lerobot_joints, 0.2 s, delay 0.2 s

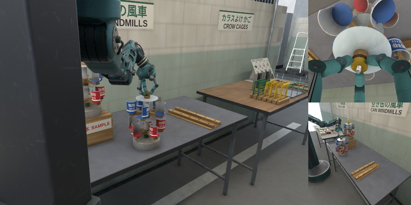R joints -22 60 53 -42 -102 -90, 676 158 313, 23 6 -97, -25 97 0, 28, tips 0 -22 152, 20 11 152, -19 11 152. Torso joints 717. Base. Camera -356 -364 643, 86 40 -32, 43 -90 2
{"j1.pos": -22.1, "j2.pos": 59.6, "j3.pos": 53.2, "j4.pos": -42.5, "j5.pos": -101.7, "j6.pos": -90.5, "grip.pos": 19, "thumb_x.pos": 0.0, "thumb_y.pos": -22.4, "thumb_z.pos": 152.2, "index_x.pos": 19.7, "index_y.pos": 11.4, "index_z.pos": 152.5, "middle_x.pos": -18.9, "middle_y.pos": 10.9, "middle_z.pos": 152.3, "t1.pos": 716.5, "forward.pos": 0.0, "left.pos": 0.0, "turn_left.pos": 0.0}

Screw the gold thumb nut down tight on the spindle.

{"j1.pos": -15.5, "j2.pos": 51.7, "j3.pos": 70.4, "j4.pos": -17.8, "j5.pos": -84.2, "j6.pos": -136.5, "grip.pos": 24, "thumb_x.pos": 0.0, "thumb_y.pos": -24.9, "thumb_z.pos": 151.1, "index_x.pos": 22.9, "index_y.pos": 12.5, "index_z.pos": 151.3, "middle_x.pos": -22.0, "middle_y.pos": 12.9, "middle_z.pos": 152.3, "t1.pos": 716.5, "forward.pos": 0.0, "left.pos": 0.0, "turn_left.pos": 0.0}
